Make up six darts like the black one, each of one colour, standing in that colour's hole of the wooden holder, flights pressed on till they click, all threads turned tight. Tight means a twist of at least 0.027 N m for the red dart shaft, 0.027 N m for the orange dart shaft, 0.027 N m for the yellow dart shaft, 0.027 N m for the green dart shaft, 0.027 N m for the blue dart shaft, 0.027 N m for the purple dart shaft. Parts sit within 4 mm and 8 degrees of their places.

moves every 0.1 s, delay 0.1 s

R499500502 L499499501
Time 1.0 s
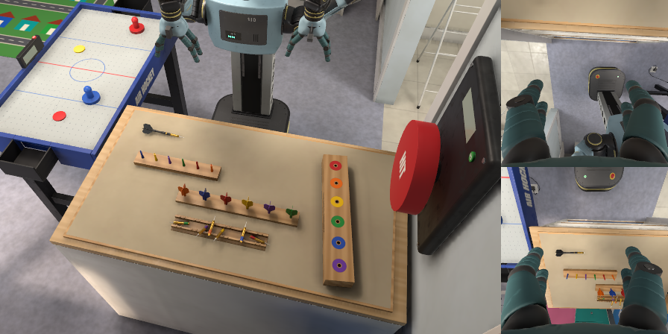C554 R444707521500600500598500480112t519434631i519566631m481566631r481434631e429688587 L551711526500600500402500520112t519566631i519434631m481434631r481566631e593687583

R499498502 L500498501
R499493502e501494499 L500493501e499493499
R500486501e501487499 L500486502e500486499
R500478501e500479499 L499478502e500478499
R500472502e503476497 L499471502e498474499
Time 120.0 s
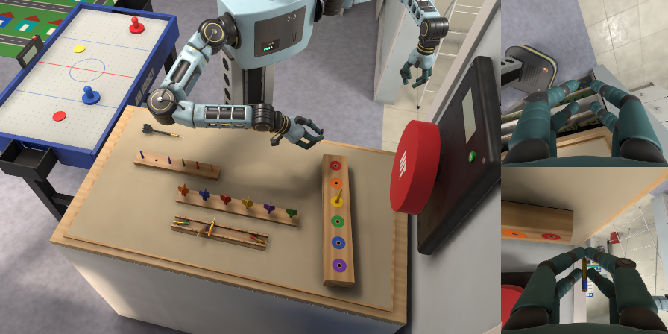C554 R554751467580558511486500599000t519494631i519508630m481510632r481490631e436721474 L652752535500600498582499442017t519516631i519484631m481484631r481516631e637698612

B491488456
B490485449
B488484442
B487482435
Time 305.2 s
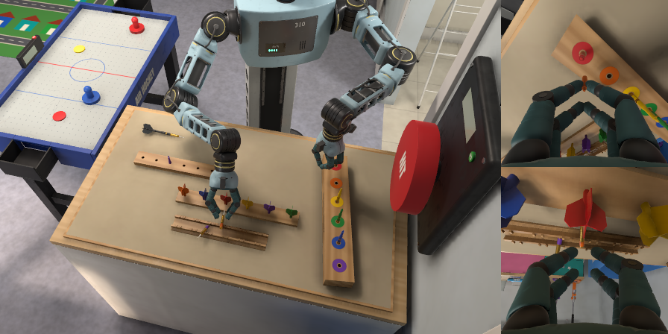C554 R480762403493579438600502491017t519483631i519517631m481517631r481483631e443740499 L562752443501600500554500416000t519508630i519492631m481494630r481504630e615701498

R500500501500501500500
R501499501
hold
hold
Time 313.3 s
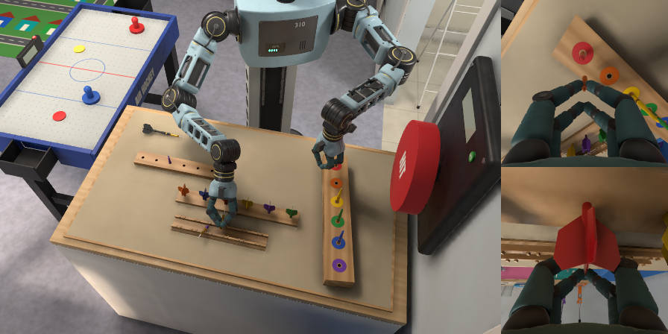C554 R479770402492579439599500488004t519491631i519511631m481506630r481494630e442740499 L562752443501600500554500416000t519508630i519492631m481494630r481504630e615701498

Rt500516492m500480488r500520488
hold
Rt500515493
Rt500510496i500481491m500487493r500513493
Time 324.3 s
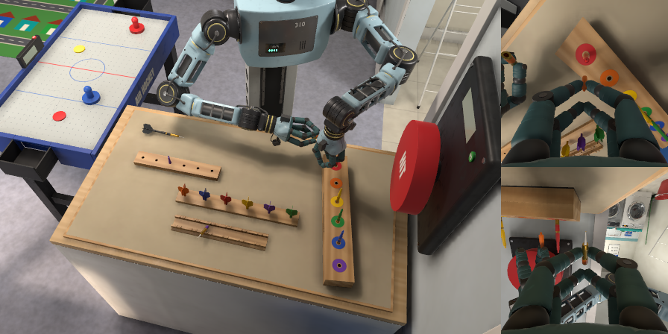C554 R555752471597514480519507598003t518492631i519510631m481505630r481495630e434749518 L562750444500600501563501423000t519508630i519492631m481494630r481504630e615701498

L511480514504443507500e521498510
L512483514506438508500e522498511
L513487514509435508500e523500513
L513490514510435508500e523502514
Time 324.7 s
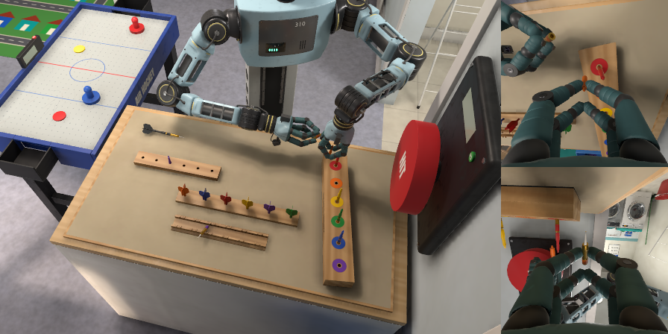C554 R555752471597514480519507598003t518492631i519510631m481505630r481495630e434748518 L565743448490600502597510478000t519508630i519492631m481494630r481504630e622700501

L513493515512435508500e523504515
L512494516514435507500e522505516
L511496518516436507500e522505517
L509497519518436506500e521505518
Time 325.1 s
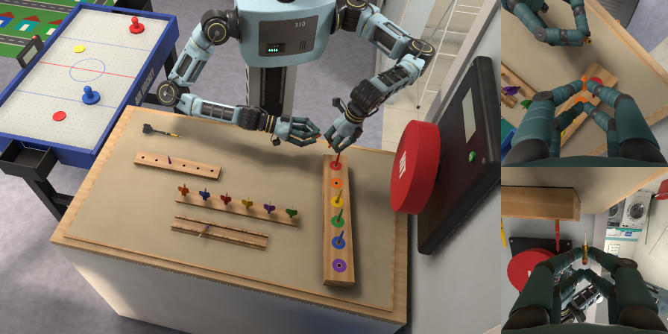C554 R555752471597514480519507598003t518492631i519510631m481505630r481495630e434748518 L569741453479598504583516553000t519508630i519492631m481494630r481504630e631701506

L508498520519437506500e520502517
Rt501515493i499474485 L506498521521437506500
L504498521523437506500
Ri499474485 L502497521525438506500
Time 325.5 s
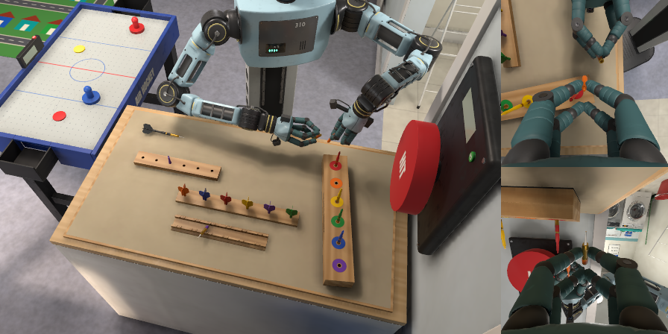C554 R555752471597514480519507598003t519492631i519510631m481505630r481495630e434749518 L572740460468595505523502597000t519508630i519492631m481494630r481504630e638702512

Ri499474485 L500497520527439505500
Ri499474485 L498497520528440505500
Ri499474485 L497496519529441504500e511497514
Ri499474485 L495496517531441504500e512496516
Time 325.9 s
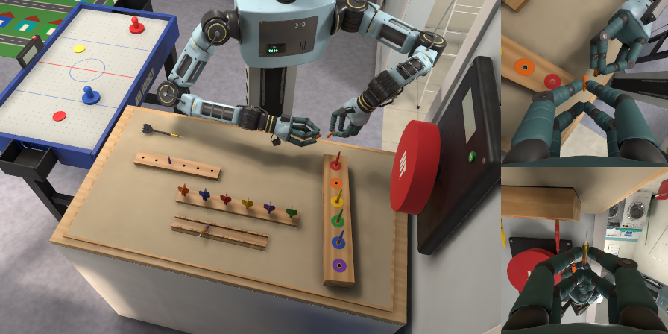C554 R555752471597514480519507598003t519492631i519510631m481505630r481495630e434749518 L572739466457590507454471584000t519508630i519492631m481494630r481504630e644703519

L494496515533442504500
L493496513534443504500
L493496511536444504500
L493496510537446504500
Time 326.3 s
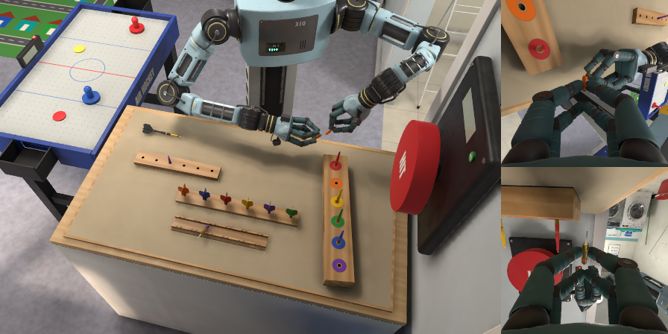C554 R555752471597514480519507598003t519492631i519510631m481505630r481495630e434748518 L570738471448585509418447521000t519508630i519492631m481494630r481504630e647702523

L493498507535451503500
L493500505531459502500
L493502504523471502500
L494502503514482501500
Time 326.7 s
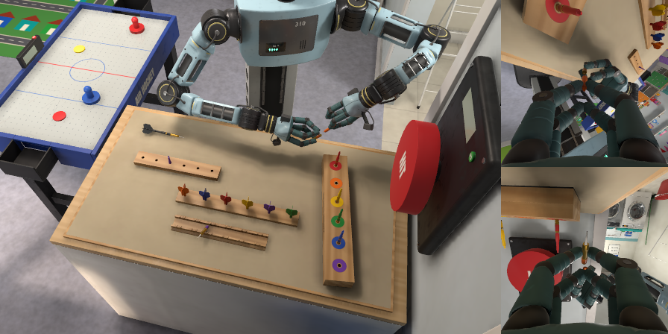C554 R555752471597514480519507598003t519492631i519510631m481505630r481495630e434748518 L567737473440579510426450454000t519508630i519492631m481494630r481504630e649702526

L496502502
L498501501502497500500
L499500501
hold
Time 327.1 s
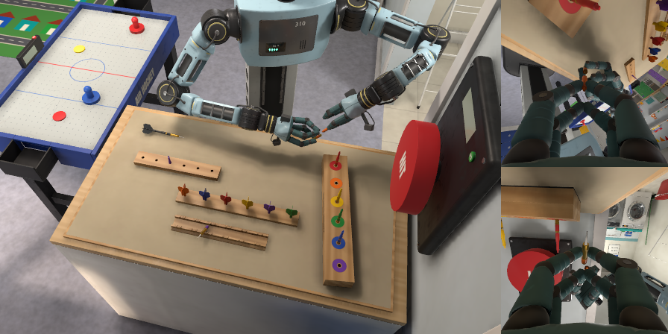C554 R555752471597514480519507598003t519492631i519510631m481505630r481495630e434748518 L566738474438578510433454442000t519508630i519492631m481494630r481504630e649703526

hold
L500499501500500500500
hold
L499500500501499500500e499498498
L499501499502498500500e499497498
L498503497504497500500
L498504496505497500500
L498504496505497499500
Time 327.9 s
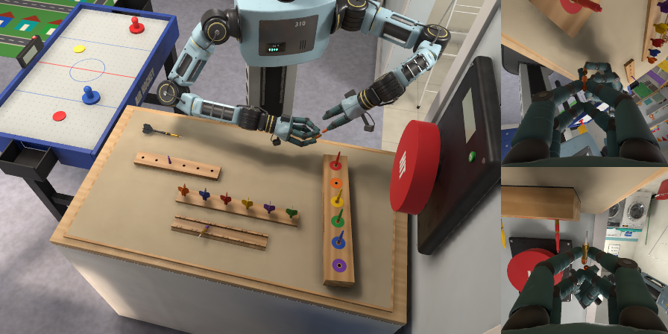C554 R555752471597514480519507598003t519492631i519510631m481505630r481495630e434748518 L566738473438578511434455440000t519508630i519492631m481494630r481504630e649702526

L499503497504498499500
hold
L499500500501499500500
hold
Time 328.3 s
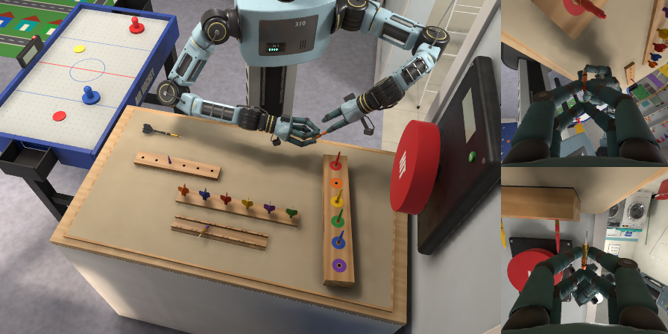C554 R555752471597514480519507598003t519492631i519510631m481505630r481495630e434748518 L565740472438577513435459436000t519508630i519492631m481494630r481504630e648702524

hold
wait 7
L499500502
L498501502
L498502502
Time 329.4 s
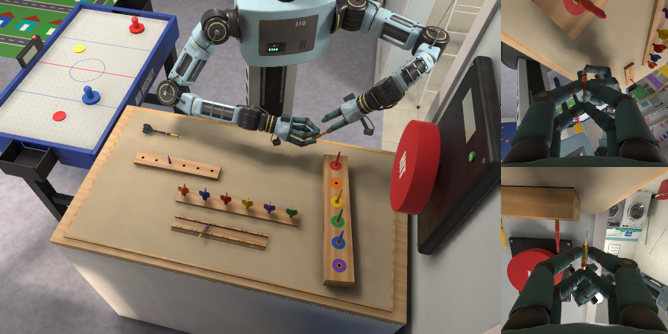C554 R555752471597514480519507598003t519492631i519510631m481505630r481495630e434748518 L565740472438577513435459435000t519508630i519492631m481494630r481504630e648702524

L498502501
L498502501
L498502502497503500500
L501503503485517503500
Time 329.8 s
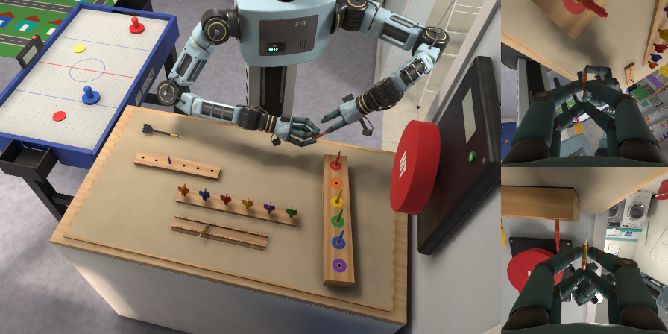C554 R555752471597514480519507598003t519492631i519510631m481505630r481495630e434748518 L565741472438577513435459435000t519508630i519492631m481494630r481504630e647703524

L504504505471535506500
L507506505460548508500
L507506504456553508500
L507507502455554508500
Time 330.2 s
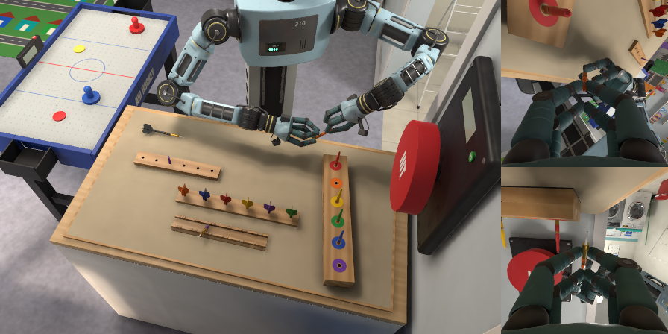C554 R555752471597514480519507598003t519492631i519510631m481505630r481495630e434748518 L566742473438577512422440482000t519508630i519492631m481494630r481504630e648705525

L507507499455554508500e503508506
L507507497455554509500
L506507495454555509500
L504506493454555509500
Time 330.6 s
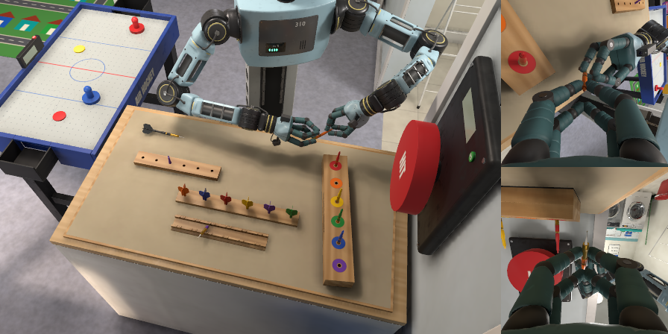C554 R555752471597514480519507598003t519492631i519510631m481505630r481495630e434748518 L569744472437577511443444560000t519508630i519492631m481494630r481504630e649708527

L503505492454555508500
L501504491455554508500
L499502490455554508500e493509492
L497500490455554508500e492507490
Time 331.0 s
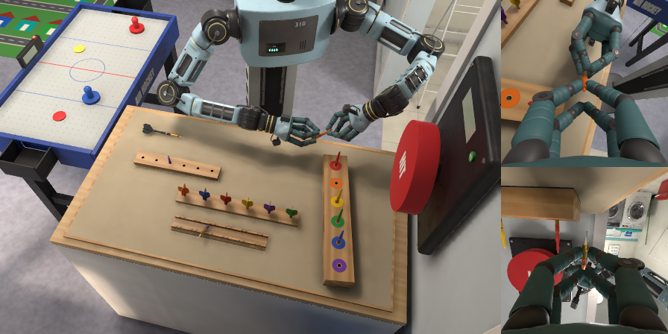C554 R555752471597514480519507598003t519492631i519510631m481505630r481495630e434748518 L570746469436576511502487599000t519508630i519492631m481494630r481504630e648712527

L496499490454555508500e491506489
L494497492454555508500
L493496493454555509500
L491495495454554509500
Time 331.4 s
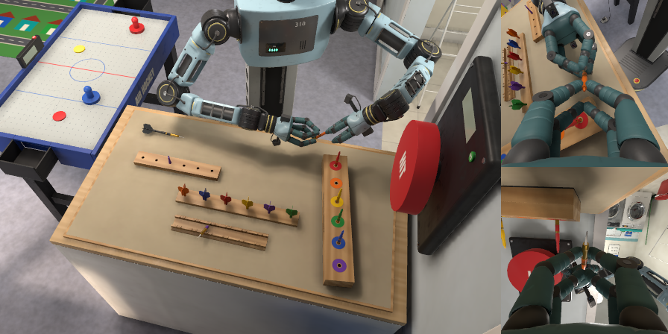C554 R555752471597514480519507598003t519492631i519510631m481505630r481495630e434748518 L569745466435575512559539571000t519508630i519492631m481494630r481504630e645714523

L491494496454554509500
L491494499454554508500
L491493501454554508500e492505492
L491493503454554508500e494503494
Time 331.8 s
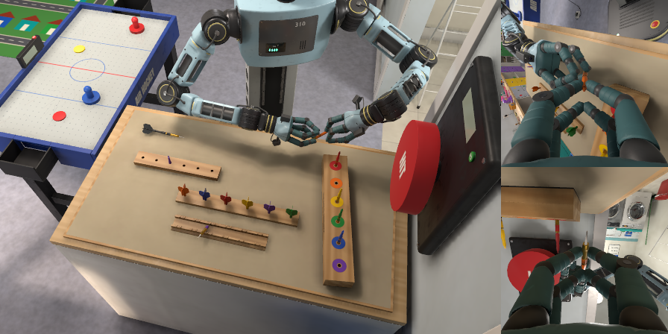C554 R555752471597514480519507598003t519492631i519510631m481505630r481495630e434748518 L566744464435575514575566495000t519508630i519492631m481494630r481504630e642718520

L491493506455554508500e495502495
L493493508455554508500e496504497
L494494509455555508500e498505500
L496496511454555509500
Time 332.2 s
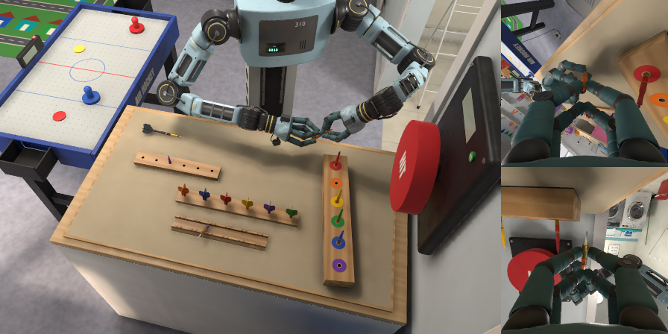C554 R555752471597514480519507598003t519492631i519510631m481505630r481495630e434748518 L564741466437576515541549423000t519508630i519492631m481494630r481504630e640719519

L497497511454555509500
L500499512455554509500
L501500511457551508500
L501500509470536506500
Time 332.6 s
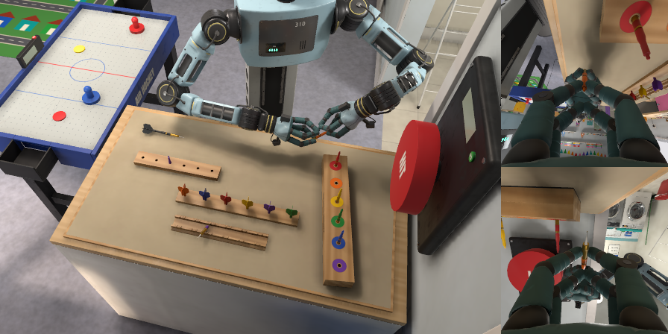C554 R555752471597514480519507598003t519492631i519510631m481505630r481495630e434748518 L563740469438577514478500402000t519508630i519492631m481494630r481504630e640721520

L500500505484520503500
hold
hold
hold
